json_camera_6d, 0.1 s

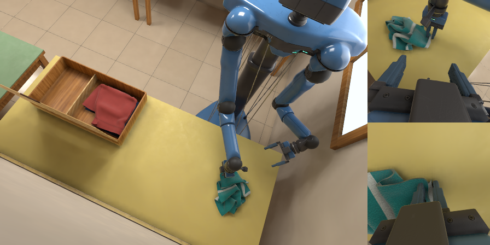R 245 302 1408, -9 39 92, -11 -92 38, 20. L 490 194 1310, -84 41 37, -28 -89 35, 94. Base. Camera 1403, 9 -38 -92
{"right": {"position": [0.245, 0.302, 1.408], "rotation": [-0.990, 0.064, -0.123, -0.106, -0.920, 0.377], "gripper": 0.020}, "left": {"position": [0.490, 0.194, 1.310], "rotation": [-0.473, -0.187, -0.861, -0.280, -0.895, 0.348], "gripper": 0.094}, "base": [0.000, 0.000, 0.000]}

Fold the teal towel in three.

{"right": {"position": [0.244, 0.303, 1.412], "rotation": [-0.990, 0.063, -0.125, -0.105, -0.923, 0.369], "gripper": 0.013}, "left": {"position": [0.490, 0.194, 1.310], "rotation": [-0.473, -0.187, -0.861, -0.280, -0.895, 0.348], "gripper": 0.094}, "base": [0.000, 0.000, 0.000]}
